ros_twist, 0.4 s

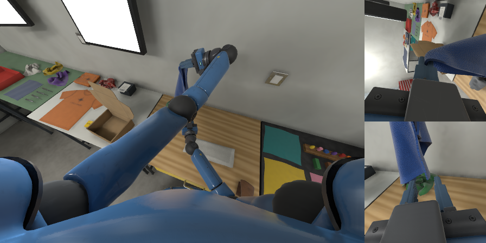R 576 -37 1002, 99 7 -10, 7 -100 1, 35. L 696 -2 1304, 35 84 -41, -16 -37 -91, 3. Base. Head 0 56. Camera 102 0 1662, 56 0 -83, 0 -100 0

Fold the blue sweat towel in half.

right_twist: {linear: {x: 0.010, y: 0.002, z: -0.003}, angular: {x: 0.00, y: 0.00, z: 0.00}}
right_gripper: {position: 0.035}
left_twist: {linear: {x: 0.000, y: 0.000, z: 0.000}, angular: {x: 0.00, y: 0.00, z: 0.00}}
left_gripper: {position: 0.000}
cmd_vel: {linear: {x: 0.000, y: 0.000}, angular: {z: 0.000}}
head: {pan: 0.00, tilt: 0.00}
